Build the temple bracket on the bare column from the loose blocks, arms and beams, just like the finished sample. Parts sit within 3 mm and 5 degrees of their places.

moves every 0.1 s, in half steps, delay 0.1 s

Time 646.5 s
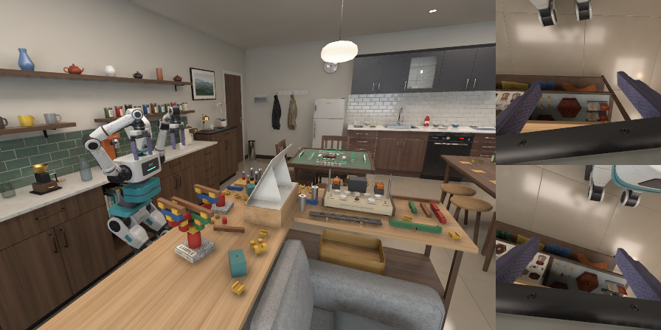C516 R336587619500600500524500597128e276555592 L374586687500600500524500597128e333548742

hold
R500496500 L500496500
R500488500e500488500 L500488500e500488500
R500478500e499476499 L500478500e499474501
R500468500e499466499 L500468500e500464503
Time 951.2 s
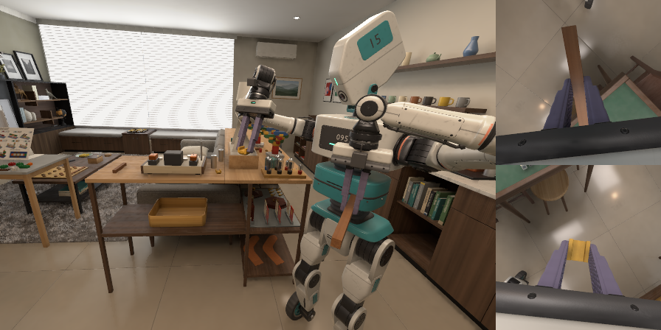C519 R506547427480591465414500551033e505523514 L580573381500600499586500449019e644519344

B428497557
B429497556
B430496556
B431496555
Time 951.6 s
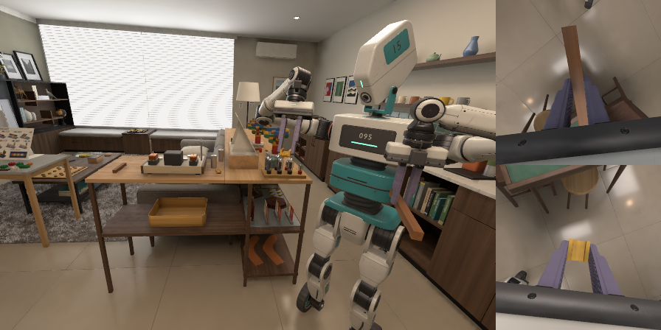C519 R541547427486591462406500535033e525523513 L622573395500600499594500466019e691519370

R498500502 B432497554
B434497553
B435497552
B437497550
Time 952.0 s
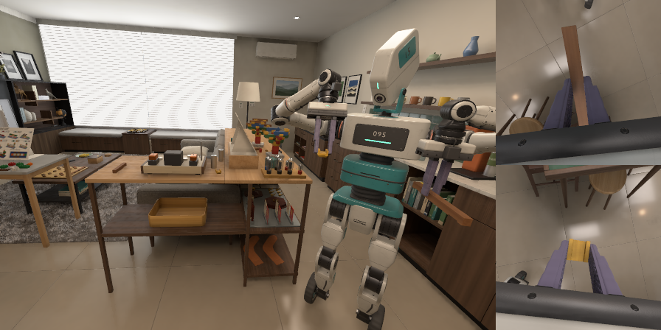C519 R573547433493591460402500519033e543523515 L658573414500600499598500482019e731519402

B439497548
B441497547
B443498546
B445498544
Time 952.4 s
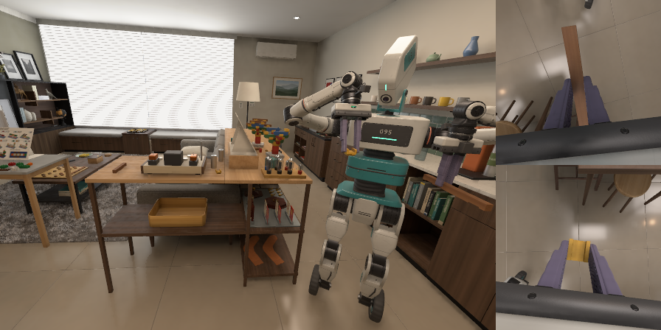C519 R600547443499591459400500504033e558523519 L687573437500600499600500496019e761519435

B448498542
B450498540
B452499538
B455499535
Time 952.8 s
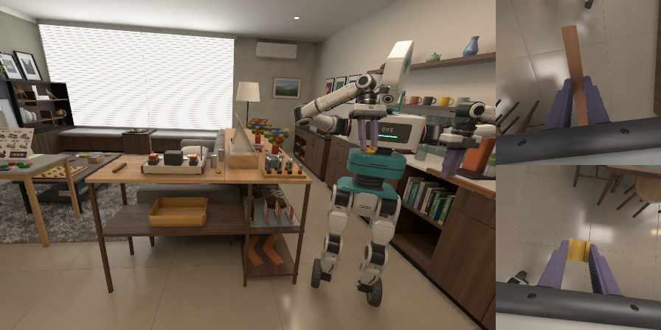C519 R622547454504591460400500491033e571523525 L709573459500600499600500509019e783519467

B458499533
B461499532
B463499530
B466499527
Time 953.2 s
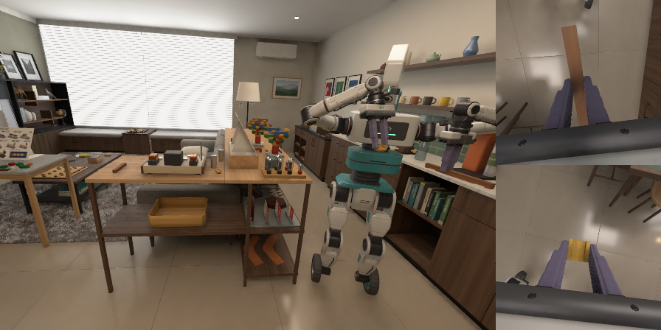C519 R638547465508591460402500481033e580523530 L725573479500600499598500519019e797519493

R498500500 B469499524
L498500498 B473499522
B476500519
B479500517
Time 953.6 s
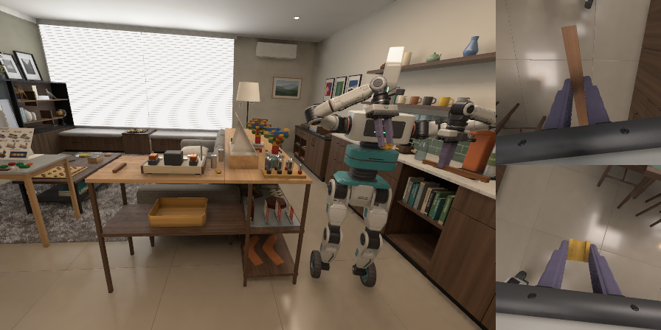C519 R648547473511591461403500474033e586523534 L734573493500600499597500526019e805519513

R500502500 L500502500 B482500514
B485500512
B488500509
L500500498 B492500507
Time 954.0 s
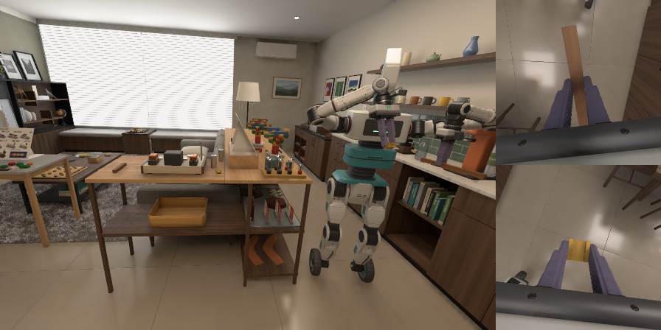C519 R654547478512591461404500471033e589523537 L739573502500600499596500529019e809519524

B495500504
B497500501
B495500494
B488500485
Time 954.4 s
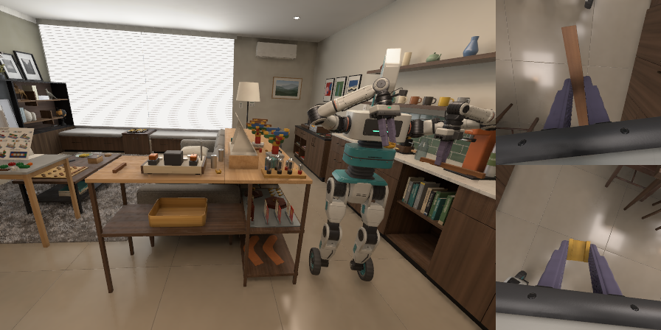C519 R654547480512591461404500471033e590523539 L739573503500600500596500529019e809519526

B479500475
R497496505498502500500 L499496504 B470501466
R497496505 B463501457
B456502449
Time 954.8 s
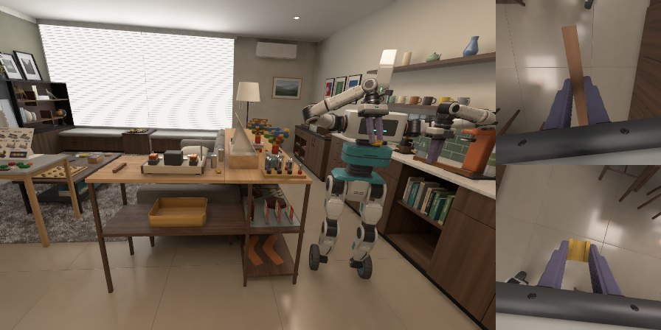C519 R646547494509591460402500480033e587523554 L732573510500600500598500521019e805519526

L498498500 B450503442
B445503435
R501498504 B442504430
B438504427
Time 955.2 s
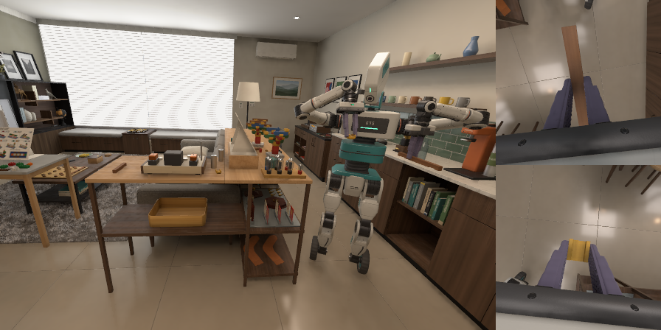C519 R630547535500591459400500501033e586523610 L717573532501600500600499500019e791519532

B436505424
B435505422
B434505422
B435504423
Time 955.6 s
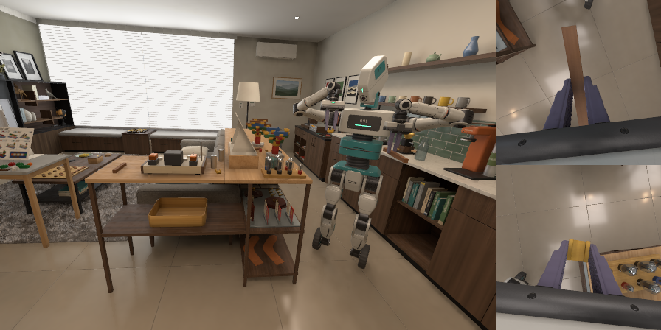C519 R623547582490591460403500525033e599523666 L707573558500600499597499476019e779519541

B437504426
B441504429
R500500498502500500500 B445504434
B449503440
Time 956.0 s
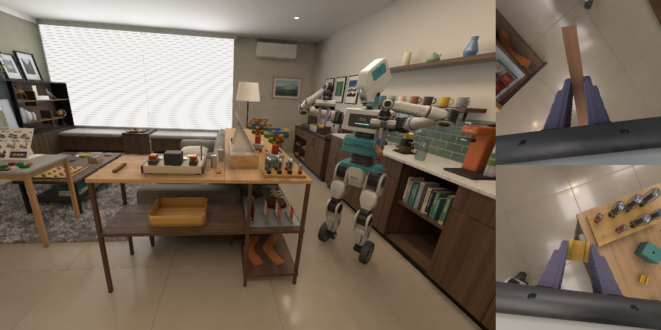C519 R626547622482591463410500544033e616523703 L704572581500600499590499457019e772519549

B455502447
R502500498 B462502454
B469501463
B476501472
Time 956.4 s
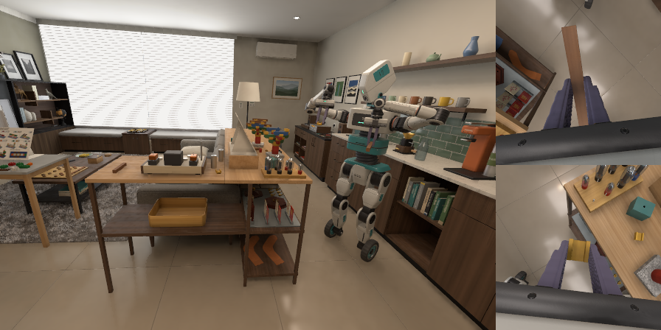C519 R636547654476591467419500558033e643523741 L705572601500600499582500442019e766519559

L500500498 B484500481
R499502496 B493500491
L500504498 B502500494
R497504497 L499504496 B512500487
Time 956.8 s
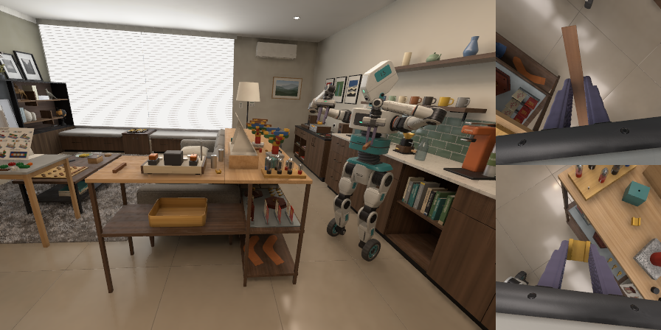C519 R638547661475591468421500562033e648523747 L706573605500600499579500439019e764519560

B521499475
R494500501 L496498501 B530499463
R497500503 B538498452
L496500501 B546497443
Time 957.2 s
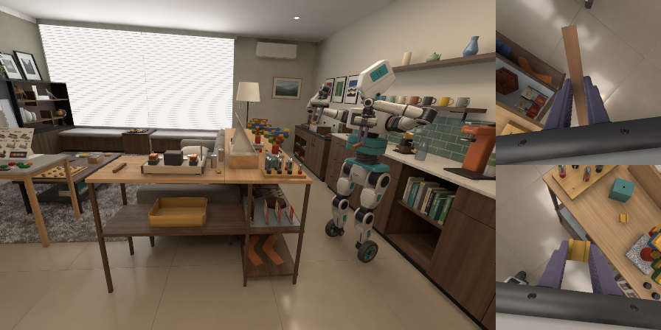C519 R624547669472591471428500570033e643523754 L685572606500600499572500431019e738519556

B552497436
R497502503 B556497431
L498500500 B559496427
B560496425
